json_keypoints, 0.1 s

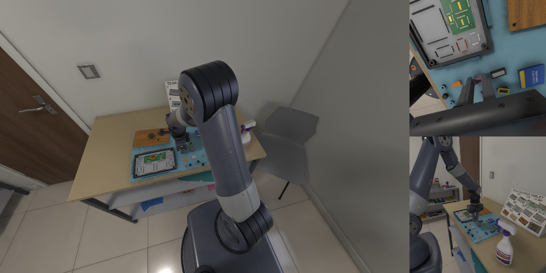R 460 146 39, 0 0 -100, 100 0 0, 18. Base. Camera 15 135 675, 61 -16 -77, -25 -97 0
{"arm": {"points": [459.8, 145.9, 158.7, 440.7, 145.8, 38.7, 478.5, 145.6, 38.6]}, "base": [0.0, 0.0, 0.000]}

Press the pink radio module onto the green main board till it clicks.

{"arm": {"points": [459.9, 156.0, 168.1, 444.7, 155.8, 48.1, 474.2, 155.7, 48.0]}, "base": [0.0, -0.1, 0.000]}
